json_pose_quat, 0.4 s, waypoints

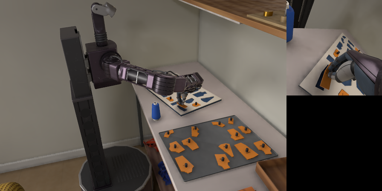R 420 -207 49, 0 1 -100, -20 98 1, 3, tips 13 31 105, 21 46 105, 6 48 105, -9 35 47, -18 35 43. Base. Camera -91 -1298 782, 22 84 -49, 95 -30 -8
{"arm": {"position": [0.420, -0.207, 0.049], "rotation": [0.000, -0.100, 0.995, 0.004], "gripper": 0.003, "thumb": [0.013, 0.031, 0.105], "index": [0.021, 0.046, 0.105], "middle": [0.006, 0.048, 0.105], "ring": [-0.009, 0.035, 0.047], "little": [-0.018, 0.035, 0.043]}, "base": [0.000, 0.000, 0.000]}

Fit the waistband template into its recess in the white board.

{"arm": {"position": [0.420, -0.206, 0.045], "rotation": [0.000, -0.101, 0.995, 0.005], "gripper": 0.000, "thumb": [0.014, 0.042, 0.101], "index": [0.019, 0.041, 0.104], "middle": [0.005, 0.043, 0.103], "ring": [-0.008, 0.035, 0.048], "little": [-0.018, 0.034, 0.043]}, "base": [0.001, 0.000, 0.000]}
